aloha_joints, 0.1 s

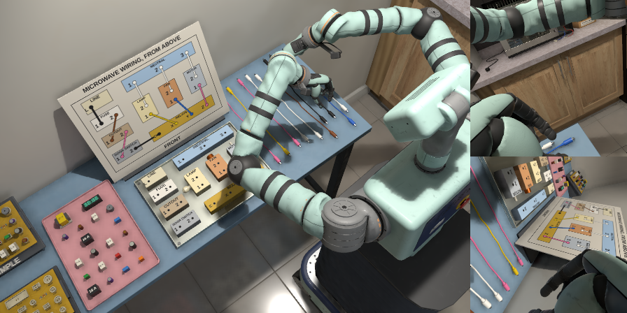R joints 87 51 -58 99 89 -72 3, 588 -61 213, 52 -17 -84, 25 97 -4, 10, tips 13 23 105, 13 55 105, 5 37 62. L joints 77 30 -39 96 139 -105 30, 388 -30 208, -42 0 -91, 0 100 -1, 11, tips 13 -23 105, 13 -55 105, 5 -37 62. Torso joints 237. Base. Camera -74 601 1289, 40 -26 -88, -63 -77 -6
[1.337, 0.521, -0.688, 1.667, 2.429, -1.835, 0.517, 0.13, 0.013, -0.023, 0.105, 0.013, -0.055, 0.105, 0.005, -0.037, 0.062, 1.522, 0.888, -1.017, 1.727, 1.562, -1.252, 0.051, 0.12, 0.013, 0.023, 0.105, 0.013, 0.055, 0.105, 0.005, 0.037, 0.062, 0.237, 0.000, 0.000, 0.000]

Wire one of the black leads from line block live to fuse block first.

[1.327, 0.536, -0.681, 1.684, 2.436, -1.836, 0.515, 0.14, 0.013, -0.022, 0.105, 0.013, -0.056, 0.105, 0.005, -0.037, 0.062, 1.533, 0.875, -1.023, 1.724, 1.558, -1.261, 0.065, 0.14, 0.013, 0.022, 0.105, 0.013, 0.056, 0.105, 0.005, 0.037, 0.063, 0.237, 0.000, -0.015, -0.056]
